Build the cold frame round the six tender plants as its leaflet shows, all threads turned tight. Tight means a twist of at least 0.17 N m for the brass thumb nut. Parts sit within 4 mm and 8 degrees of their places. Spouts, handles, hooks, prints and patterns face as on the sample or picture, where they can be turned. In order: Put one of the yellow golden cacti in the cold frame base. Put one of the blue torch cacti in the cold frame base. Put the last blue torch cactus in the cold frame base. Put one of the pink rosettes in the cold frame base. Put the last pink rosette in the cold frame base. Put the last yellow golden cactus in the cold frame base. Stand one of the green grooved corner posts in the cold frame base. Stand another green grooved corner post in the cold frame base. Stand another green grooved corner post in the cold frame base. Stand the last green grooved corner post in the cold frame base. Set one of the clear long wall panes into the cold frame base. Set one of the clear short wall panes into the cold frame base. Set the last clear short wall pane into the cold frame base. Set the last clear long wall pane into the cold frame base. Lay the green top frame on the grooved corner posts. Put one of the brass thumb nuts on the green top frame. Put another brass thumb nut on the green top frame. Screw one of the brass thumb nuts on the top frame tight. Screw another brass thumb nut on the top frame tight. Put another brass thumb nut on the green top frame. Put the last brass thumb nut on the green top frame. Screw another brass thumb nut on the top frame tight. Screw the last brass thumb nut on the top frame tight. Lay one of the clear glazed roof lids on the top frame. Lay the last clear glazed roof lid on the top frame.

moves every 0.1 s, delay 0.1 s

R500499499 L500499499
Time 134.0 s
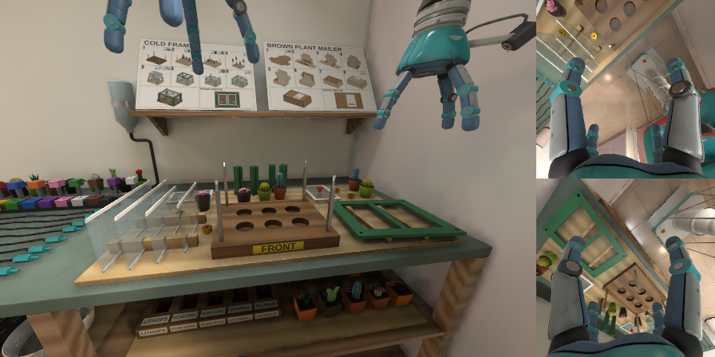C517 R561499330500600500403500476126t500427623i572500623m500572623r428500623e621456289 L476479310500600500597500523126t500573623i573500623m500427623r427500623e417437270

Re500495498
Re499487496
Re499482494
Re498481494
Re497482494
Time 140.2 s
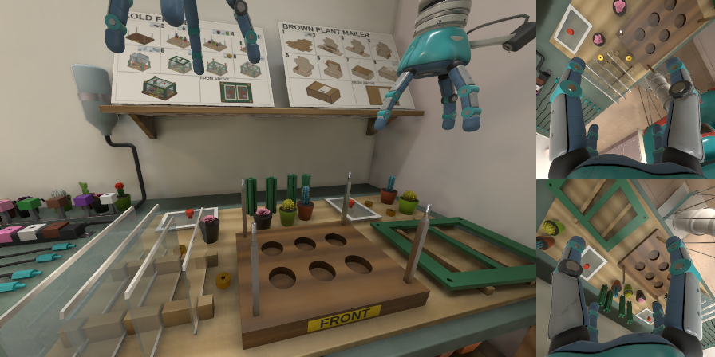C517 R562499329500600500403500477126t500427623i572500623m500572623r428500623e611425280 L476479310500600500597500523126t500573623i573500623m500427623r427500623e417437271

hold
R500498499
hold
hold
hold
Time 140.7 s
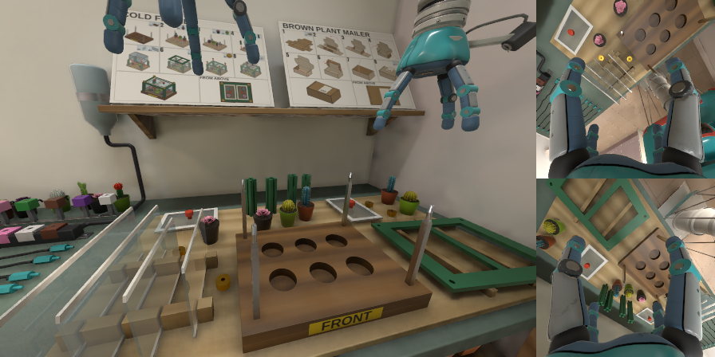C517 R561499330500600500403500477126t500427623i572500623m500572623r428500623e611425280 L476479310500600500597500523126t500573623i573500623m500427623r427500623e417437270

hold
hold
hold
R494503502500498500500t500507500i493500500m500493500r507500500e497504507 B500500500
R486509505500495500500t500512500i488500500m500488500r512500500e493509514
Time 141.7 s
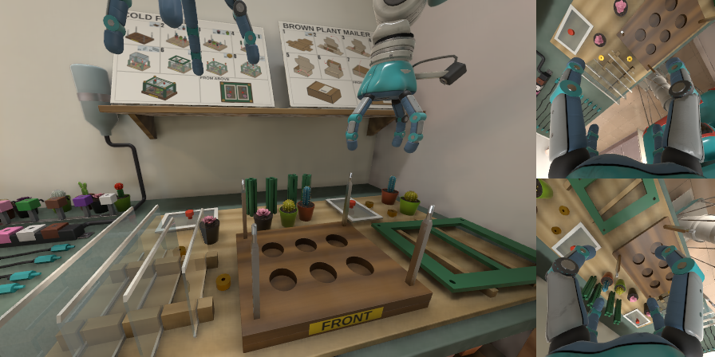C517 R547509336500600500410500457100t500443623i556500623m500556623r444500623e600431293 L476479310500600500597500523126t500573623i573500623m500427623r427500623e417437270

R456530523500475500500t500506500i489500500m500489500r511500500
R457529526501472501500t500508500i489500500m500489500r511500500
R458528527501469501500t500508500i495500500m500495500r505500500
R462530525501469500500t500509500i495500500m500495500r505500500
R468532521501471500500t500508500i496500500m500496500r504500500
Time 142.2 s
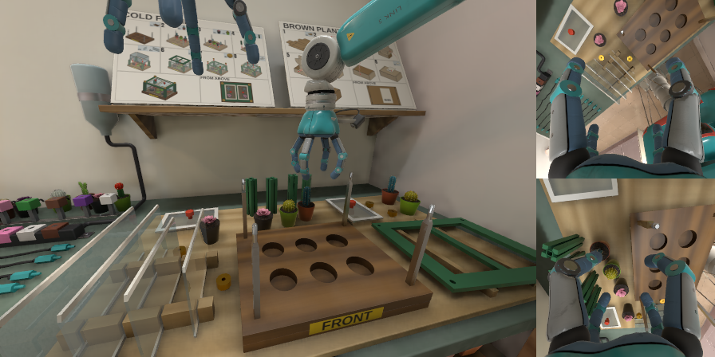C517 R523526349500600499443500418075t500452623i541500623m500541623r459500623e576446307 L476479310500600500597500523126t500573623i573500623m500427623r427500623e417437270

R478529513501477500500t500502500i494500499m500494499r506500499
R488523505501484500500t500514497i477500493m500477493r523500493
R496513500501492501500t500503499i496500499m500496499r504500499
R499505499500497501500t500514497i486500496m500486496r515500496
Rt500497501i511500503m500511503r489500503
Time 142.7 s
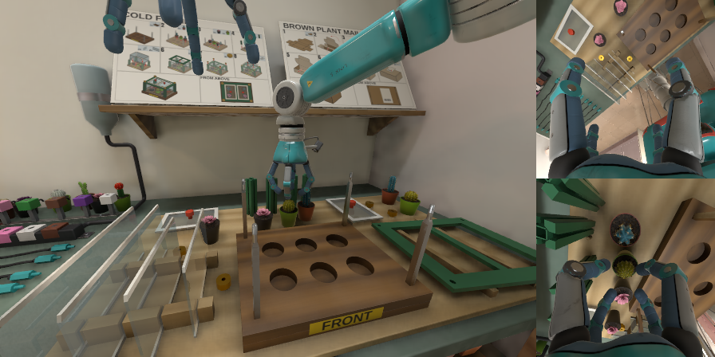C517 R512540355500600500476500403049t500465622i527500621m500527621r473500621e564460311 L476479310500600500597500523126t500573623i573500623m500427623r427500623e417437270

R500499499
hold
hold
hold
hold
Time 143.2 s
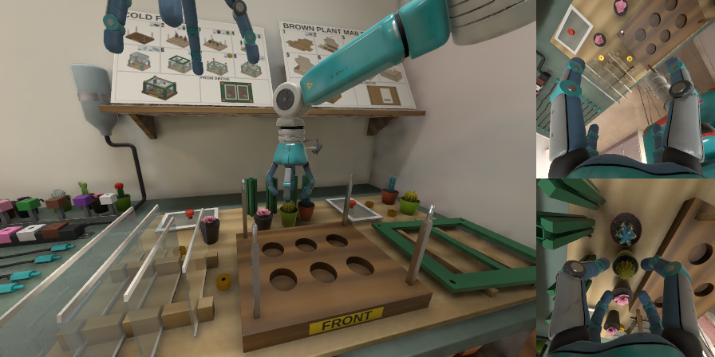C517 R512541355500600500477500403059t500463623i536500623m500536623r464500623e564461312 L476479310500600500597500523126t500573623i573500623m500427623r427500623e417437270

hold
hold
R501498498
R501497498
hold
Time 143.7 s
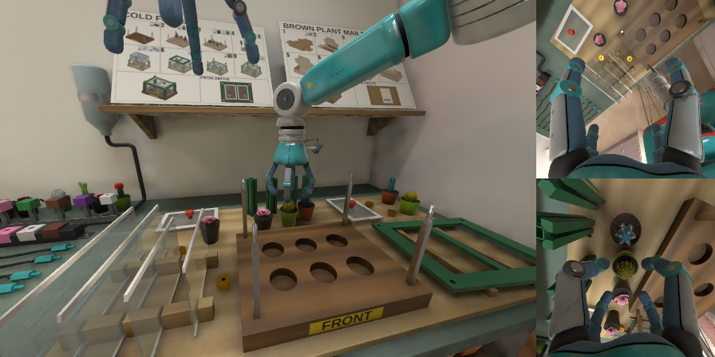C517 R512541355500600500477500403060t500463623i537500623m500537623r463500623e564461312 L476479310500600500597500523126t500573623i573500623m500427623r427500623e417437270

hold
hold
R500506499
R500515499
R499522499
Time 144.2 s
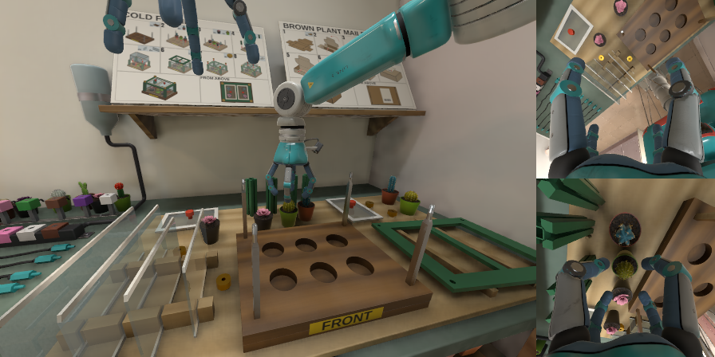C517 R512542355500600500477500403060t500463623i537500623m500537623r463500623e564461312 L476479310500600500597500523126t500573623i573500623m500427623r427500623e417437270

R499524500
R500522499
R500516500
R500508499
hold
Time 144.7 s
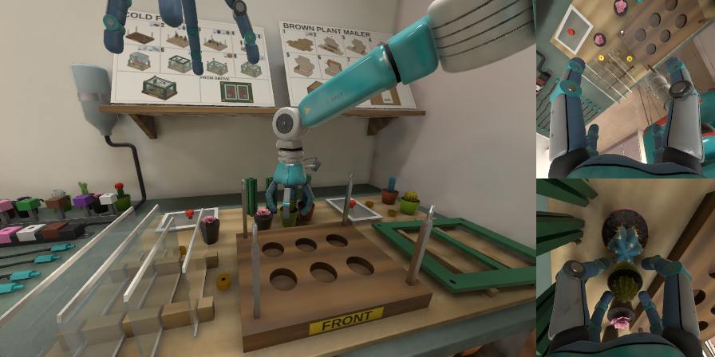C517 R512553355500600500477500403060t500463623i537500623m500537623r463500623e562469312 L476479310500600500597500523126t500573623i573500623m500427623r427500623e417437270

hold
hold
Rt500504500i495500500m500495500r505500500
hold
Rt500504500i495500500m500495500r505500500
Rt500504500i495500500m500495500r505500500
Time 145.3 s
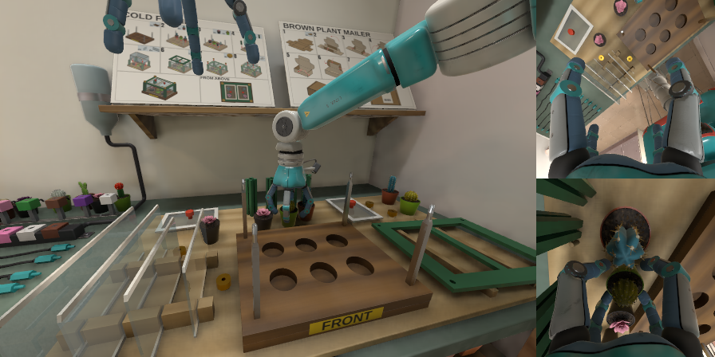C517 R512554355500600500477500403055t500466623i534500623m500534623r466500623e562469312 L476479310500600500597500523126t500573623i573500623m500427623r427500623e417437270

Rt500504500i495500500m500495500r505500500
Rt500504500i495500500m500495500r505500500
Rt500504500i495500500m500495500r505500500
Rt500504500i498500500m500495500r502500500
Rt500501500i497500499m500497499r503500499
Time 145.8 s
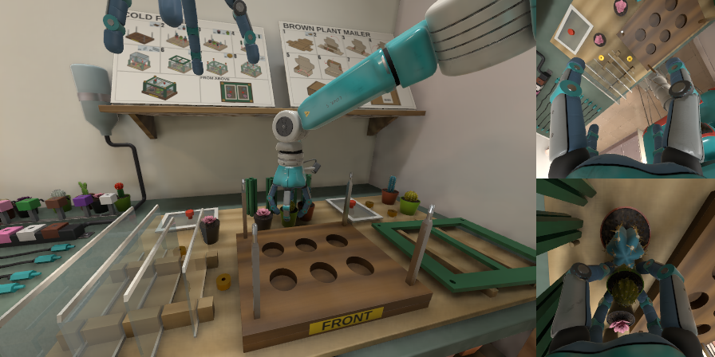C517 R512554355500600500477500403042t500471623i528500624m500527624r472500624e562469312 L476479310500600500597500523126t500573623i573500623m500427623r427500623e417437270

Rt500504498i491500497m500492497r509500497
Rt500508497i486500495m500487495r514500495
Rt500509497i486500495m500487495r514500495
R500494499500499500500
R500485499
R501477494500496500500
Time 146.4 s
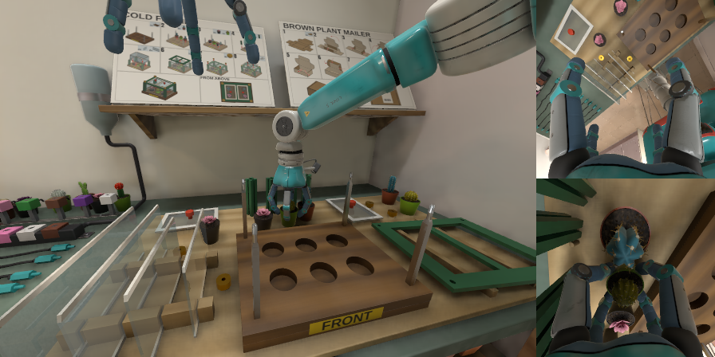C517 R512554355500600500478500403040t500472623i527500623m500526623r473500623e562469312 L476479310500600500597500523126t500573623i573500623m500427623r427500623e417437270

R503475486500492500500
R505477473500489500500
R507481457500488500500e521468494
R508486448500488500500
R509489447500488500500
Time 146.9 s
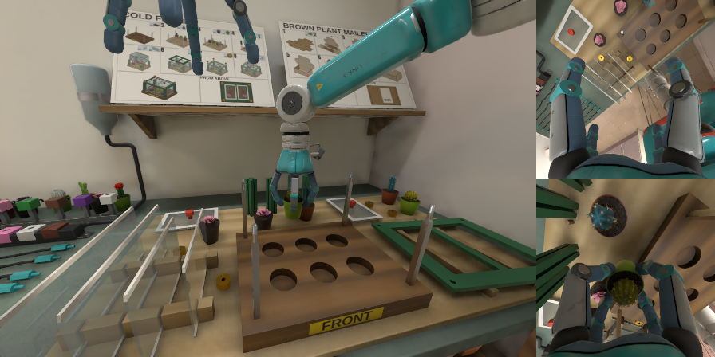C517 R514543344500600500493500400040t500472623i527500623m500526623r473500623e570456311 L476479310500600500597500523126t500573623i573500623m500427623r427500623e417437270

R509497457500489499500
R506508471499490500500
R502512484499493500500
R501508493
hold
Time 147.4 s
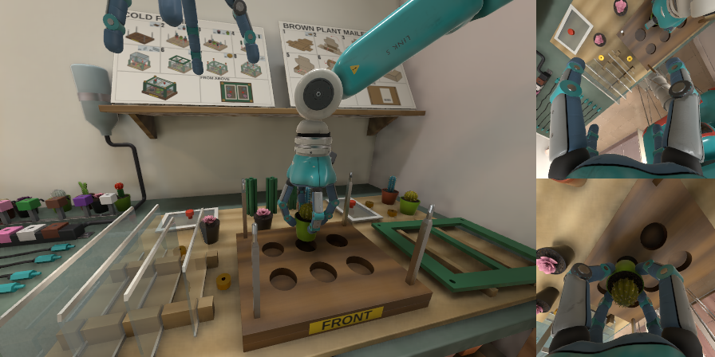C517 R517544325500600500511500401040t500472623i527500623m500526623r473500623e576450309 L476479310500600500597500523126t500573623i573500623m500427623r427500623e417437270

R500500499
hold
hold
hold
hold
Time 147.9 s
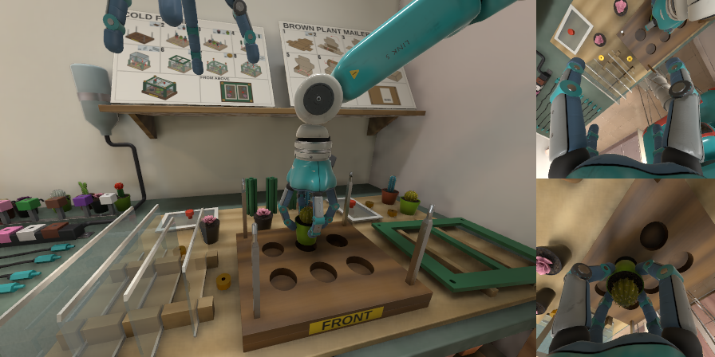C517 R517545325500600500511500401040t500472623i527500623m500526623r473500623e576450309 L476479310500600500597500523126t500573623i573500623m500427623r427500623e417437270

R500504498501499501500
R500510497
R501512498500500501500
R500511499
R500507500
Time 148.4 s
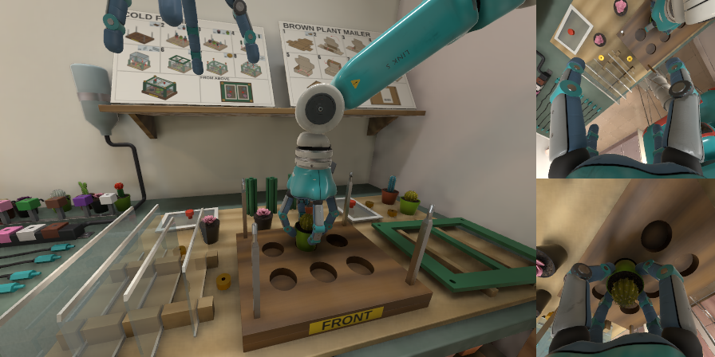C517 R518549324499600500512500401040t500472623i527500623m500526623r473500623e576453310 L476479310500600500597500523126t500573623i573500623m500427623r427500623e417437270

R500503499
hold
hold
hold
Rt500504499i493500498m500494498r507500498 L494503497t500492500i491500500m500509500r509500500
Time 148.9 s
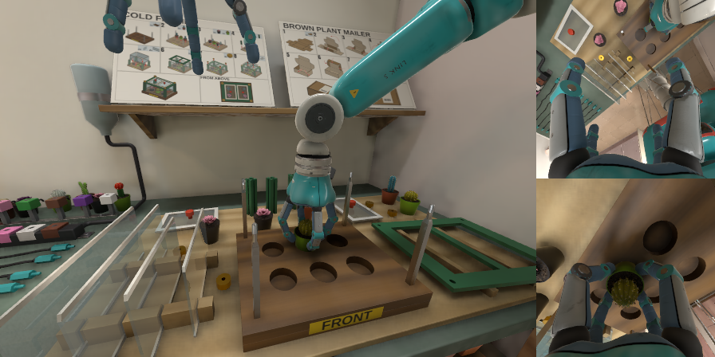C517 R517551324499600500512500401040t500472623i527500623m500526623r473500623e575454310 L476479310500600500597500523126t500573623i573500623m500427623r427500623e417437270

R501498499t500499500i499500500m500499500r501500500 L486509494t500488500i488500500m500512500r512500500
R500497499t500498500i501500500m500501500r499500500 L476518490t500489500i489500500m500511500r511500500
R500495499t500497500i503500500m500503500r497500500 L469525487t500491499i490500499m500510499r510500499
R500488499t500497500i504500500m500504500r496500500 L465532484t500494500i489500500m500511500r511500500
R500479499501501500500t500493500i509500500m500509500r491500500 L465536481t500495500i489500500m500511500r511500500
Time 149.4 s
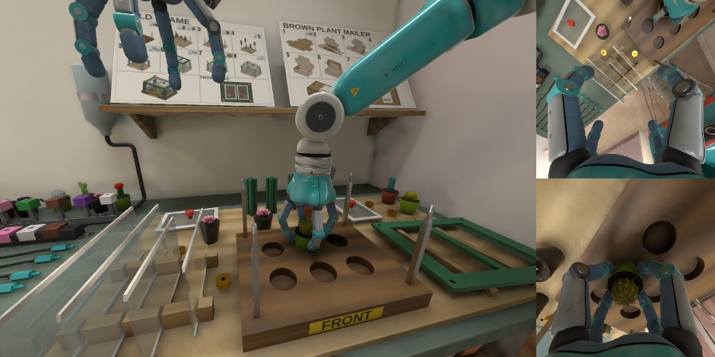C517 R517550324499600500512500401044t500470623i529500623m500528623r471500623e575454310 L467486306500600500597500523105t500559623i559500623m500441623r441500623e406441268

R500470500501504500500 L465531479t500495500i488500500m500512500r512500500
R500466503501509500500m500506500r495500500 L466522481t500493500i488500500m500512500r512500500
R504470516502516499500 L473511486t500492500i489500500m500511500r511500500
R508476532503522499500 L482503491t500492500i495500500m500505500r505500500
R511481549503524499500e497496499 L492499496t500492500i496500500m500504500r504500500
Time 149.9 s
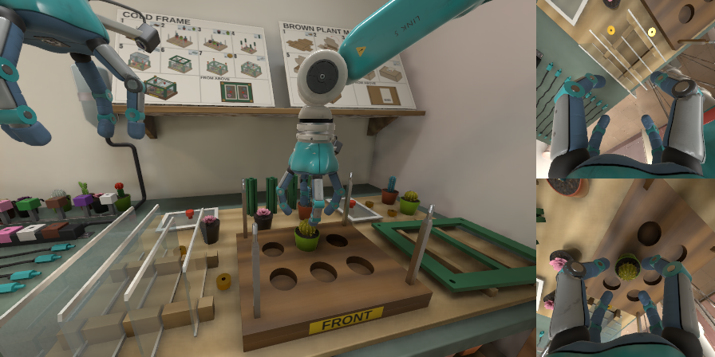C517 R518536328500600503498503400060t500463623i537500623m500536623r463500623e578446307 L449501297500600500597500523078t500550623i542500623m500458623r458500623e387448260

R513485558503525500500 L498499498t500491500
R512487558504526500500 Lt500494499i486500497m500514497r514500497
R510492552505527500500 Lt500498500i499500500m500501500r501500500
R506501538505525500500 Lt500499500
R504510522504520501500
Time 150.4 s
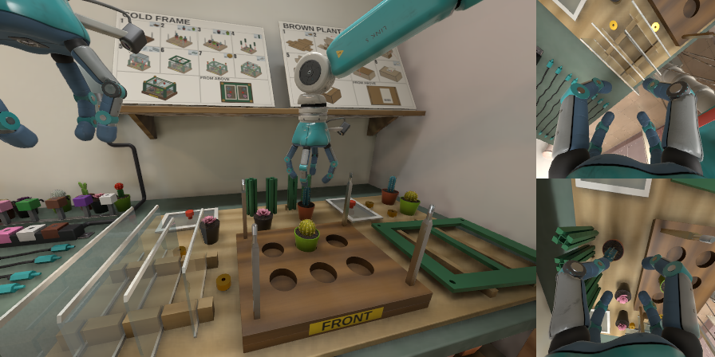C517 R524529356503600508452509412060t500463623i538500623m500537623r463500623e574448308 L446501296500600500597500523058t500539623i533500622m500467622r467500622e385448258

R502510509503511501500 Lt500499500
R501504503501504500500
R500500499500501500500
hold
R500499499
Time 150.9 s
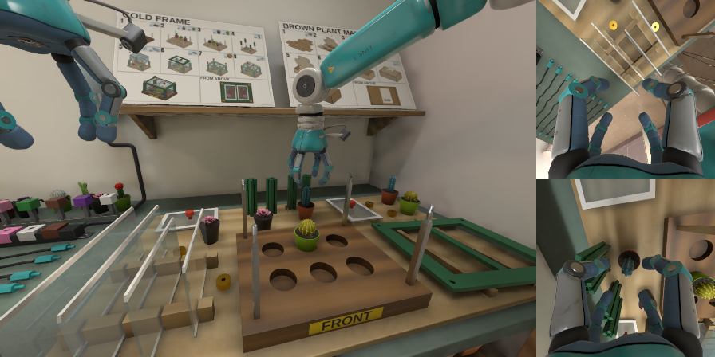C517 R525533363504599511436511424060t500463623i538500623m500537623r463500623e571452310 L447501296500600500597500523063t500539623i538500623m500462623r462500623e385448258

hold
hold
hold
hold
hold
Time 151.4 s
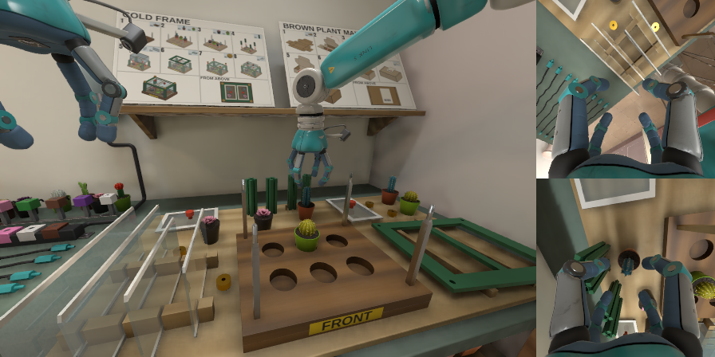C517 R525533363504599511436511424060t500463623i538500623m500537623r463500623e571452310 L447501296500600500597500523063t500539623i538500623m500462623r462500623e385448258

L500498499
L500497498
hold
hold
hold
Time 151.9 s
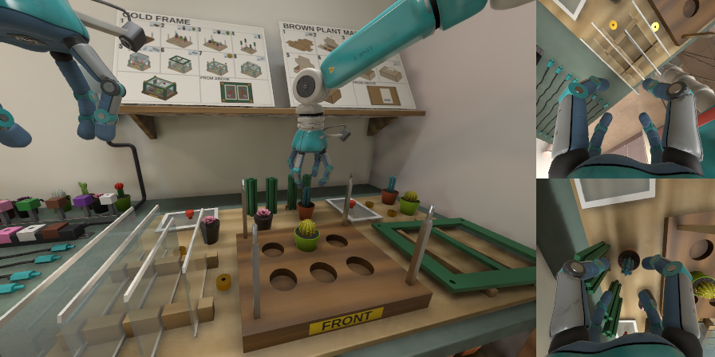C517 R524533363504599511436511424060t500463623i538500623m500537623r463500623e571452310 L446501296500600500597500523063t500539623i538500623m500462623r462500623e385448258

R500506499
R501514499
R501521499
R500524500
R500527500
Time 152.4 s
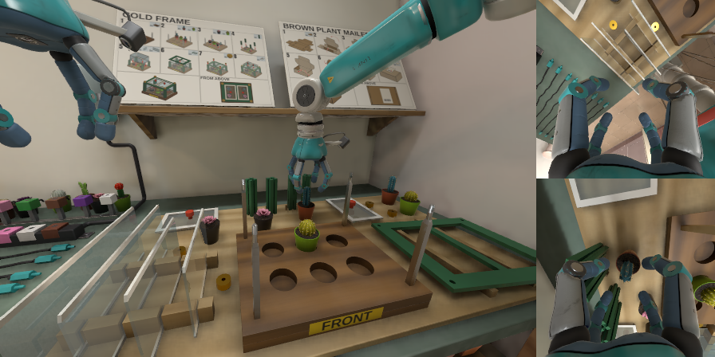C517 R525538363504599511436511424060t500463623i538500623m500537623r463500623e570455311 L446501296500600500597500523063t500539623i538500623m500462623r462500623e385448258

R500526499
R501521499
R501515499
R500508499501500500500
hold
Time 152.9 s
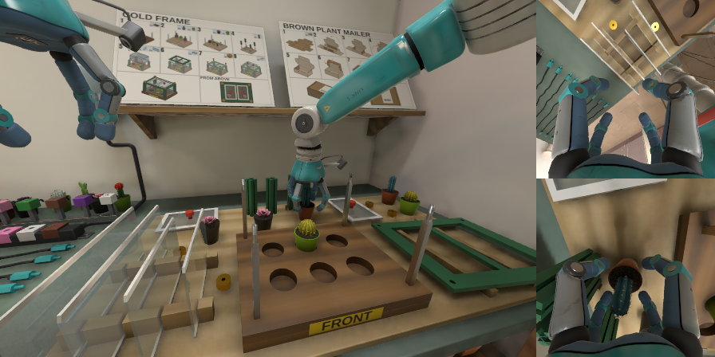C517 R525551363504599511436511424060t500463623i538500623m500537623r463500623e568463312 L446501296500600500597500523063t500539623i538500623m500462623r462500623e385448258

hold
hold
Rt500505500i495500500m500495500r506500500
hold
Ri495500500m500495500
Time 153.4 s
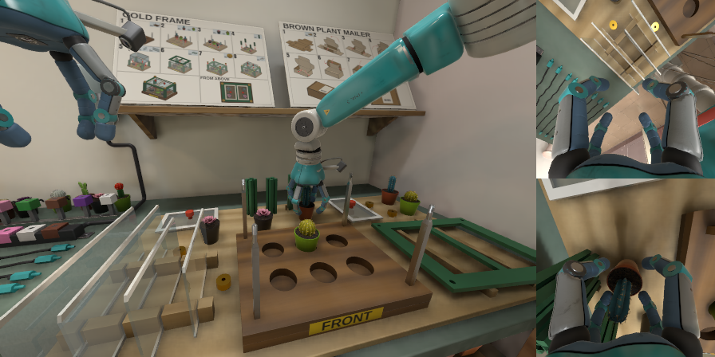C517 R525553363504599512436511424059t500464623i537500623m500536623r464500623e568464312 L446501296500600500597500523063t500539623i538500623m500462623r462500623e385448258

Rt500504500i494500500m500495500r506500500
Rt500504500i495500500m500495500r506500500
Rt500504500i495500500m500495500r506500500
Rt500504500i494500500m500495500r506500500
Rt500501500i497500499m500498499r503500499
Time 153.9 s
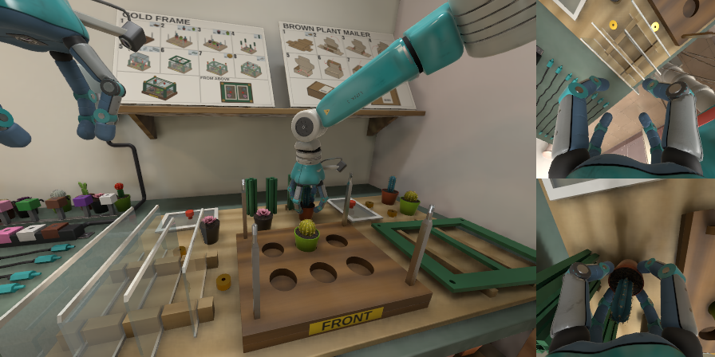C517 R525553363504599512436511424045t500470623i530500624m500529623r472500624e568464312 L446501296500600500597500523063t500539623i538500623m500462623r462500623e385448258

Rt500504499i492500498m500493498r508500497
Rt500508497i488500495m500488495r513500494
Rt500510496i485500494m500486495r515500494
Rt500509497
R500494500i486500495
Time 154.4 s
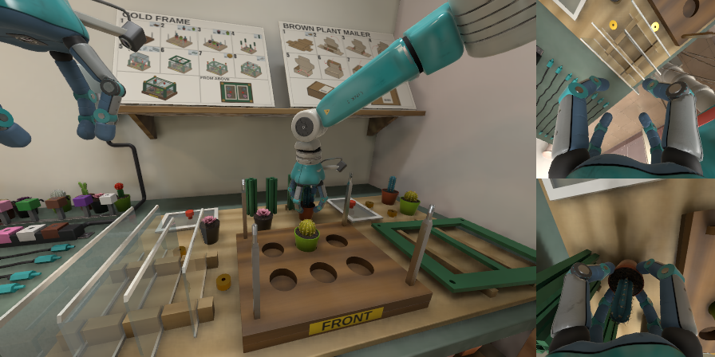C517 R525553363504599512436511424042t500472623i528500623m500527623r474500623e568464312 L446501296500600500597500523063t500539623i538500623m500462623r462500623e385448258

R499486500
R495478497500499500500
R489475491500496500500
R483476480500494500500 L500499499
R477480467499494500500
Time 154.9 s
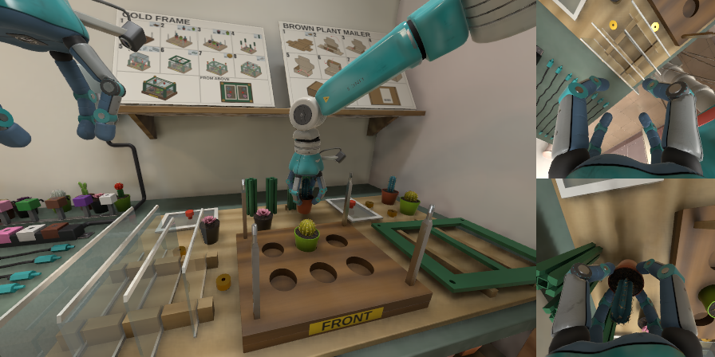C517 R523547362504599512437511423042t500472623i528500623m500527623r474500623e568459311 L446501296500600500597500523063t500539623i538500623m500462623r462500623e385448258

R473483457499494500500
R473483451499494500500
R476483448500493500500e491472490
R480484448500491500500
R483492453499489500500
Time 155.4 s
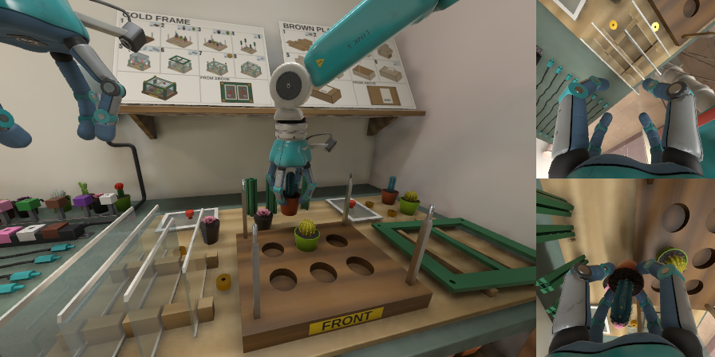C517 R509536339502599511448511415042t500472623i528500623m500527623r474500623e565445308 L446501296500600500597500523063t500539623i538500623m500462623r462500623e385448258

R485504462499488500500
R487515474499489501500
R491521485499493501500
R495518493499496500500
R498509498
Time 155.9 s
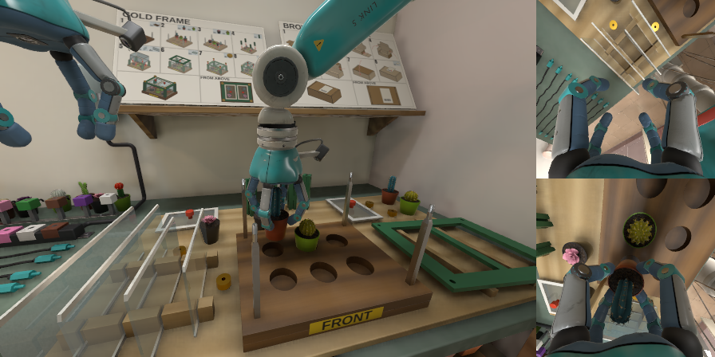C517 R502540321500599510465510407042t500472623i528500623m500527623r474500623e560443306 L446501296500600500597500523063t500539623i538500623m500462623r462500623e385448258

R499502499
hold
hold
hold
R500505499501500500500
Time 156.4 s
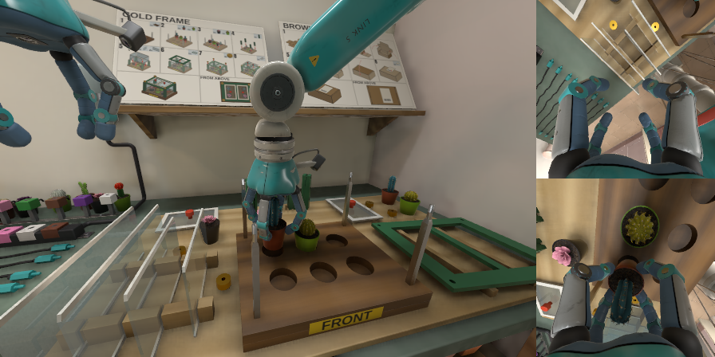C517 R501543321500600510466509406042t500472623i528500623m500527623r474500623e558445307 L446501296500600500597500523063t500539623i538500623m500462623r462500623e385448258

R499511499502500499500
R499514499
R500512499
R501507499
R500503499
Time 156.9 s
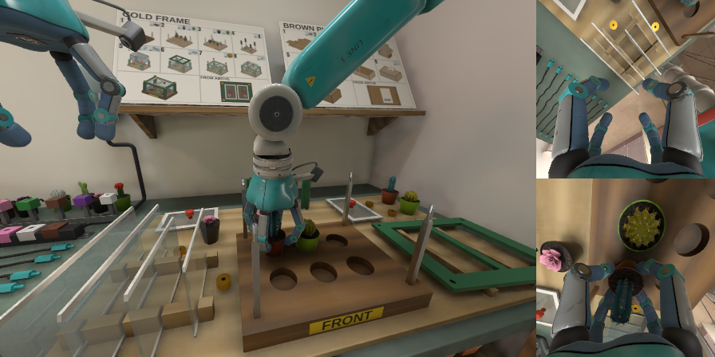C517 R501549321501599512466511407042t500472623i528500623m500527623r474500623e556448308 L446501296500600500597500523063t500539623i538500623m500462623r462500623e385448258

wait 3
Rt500506498i489500497m500491497r510500497
Rt500502499i496500499m500497499r504500499
R501498499t500499500i501500500m500501500r499500500
R501496500t500498500i502500500m500502500r498500500
R500488500t500497500i503500500m500503500r497500500
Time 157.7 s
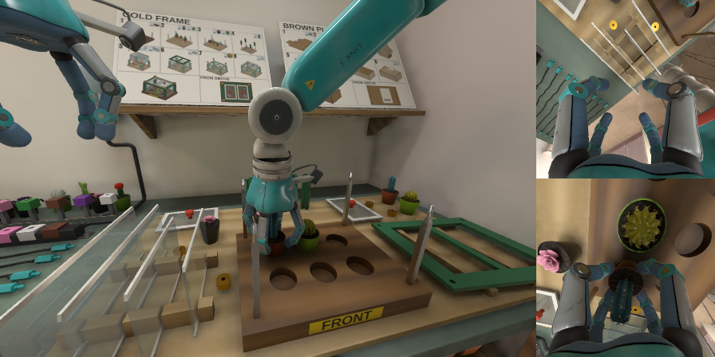C517 R501550321501599512466511407044t500471623i529500623m500528623r473500623e556449308 L446501296500600500597500523063t500539623i538500623m500462623r462500623e385448258

R500479499t500496500i504500500m500504500r496500500
R501470497500503501500t500494500i507500500m500507500r492500500
R504464496501508502500
R515463501502518503500m500505500e518471489
R527464507503527505500
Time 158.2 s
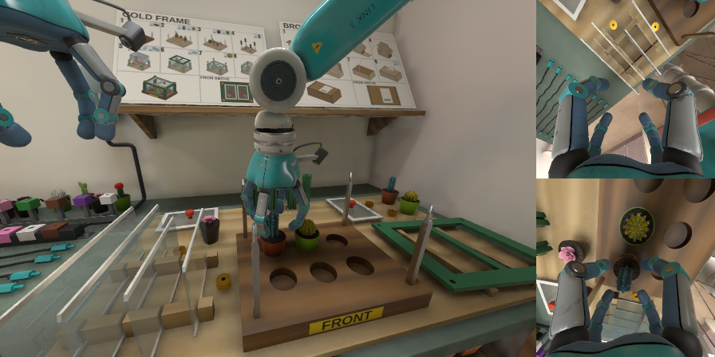C517 R502538320500599512461511409057t500464623i536500623m500535623r465500623e560441305 L446501296500600500597500523063t500539623i538500623m500462623r462500623e385448258

R539466515503529506500t500499500
R548468522503529506500r499500500
R553473526503531506500
R554478527502532507500
R555485529502527506500
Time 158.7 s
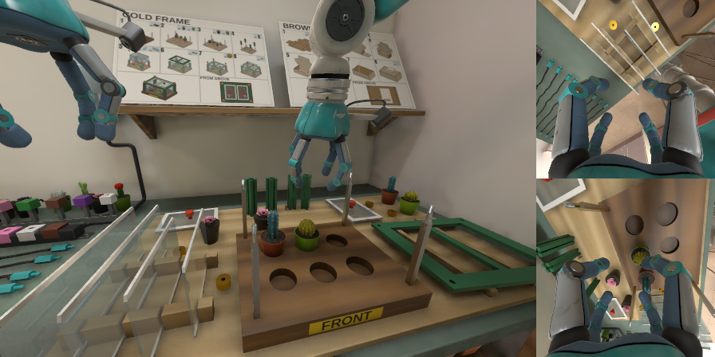C517 R523521330497598519419509442061t500463623i538500623m500537623r463500623e581429298 L446501296500600500597500523063t500539623i538500623m500462623r462500623e385448258

R556490531502520505500
R556495532502517504500e542516491
R556499533501518504500e536518492
R556503533501519505500e532522493
R555506533502519505500e528522494
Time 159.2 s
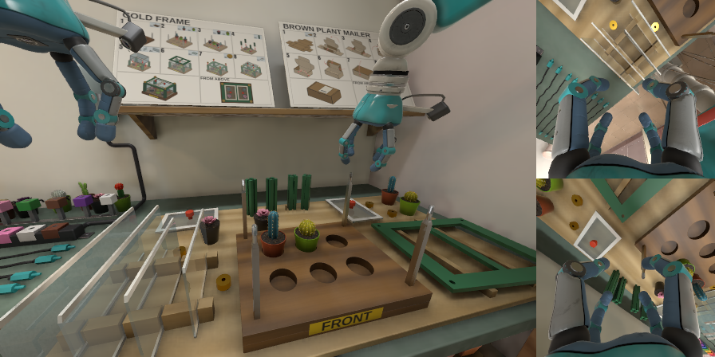C517 R552517348496597523402500480061t500463623i538500623m500537623r463500623e604434292 L446501296500600500597500523063t500539623i538500623m500462623r462500623e385448258

R555508533502519505500
R554510534502519506500
R553513534501520506500
R551515534502521506500
R546520534502522507500
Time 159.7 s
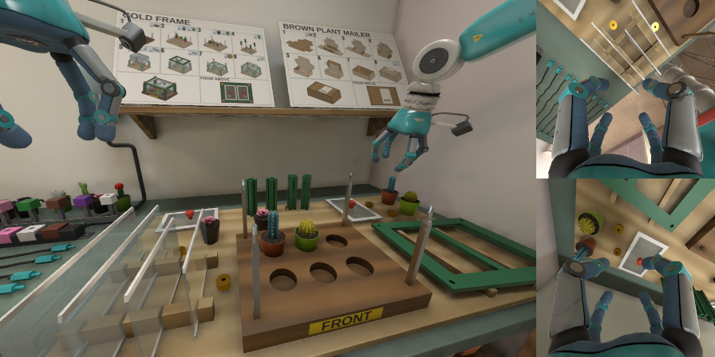C517 R579522365494596526401491513061t500463623i538500623m500537623r463500623e615446291 L446501296500600500597500523063t500539623i538500623m500462623r462500623e385448258

R541524532502522508500
R529524525502518506500
R516520518501513504500
R506511509501507502500
R502504503
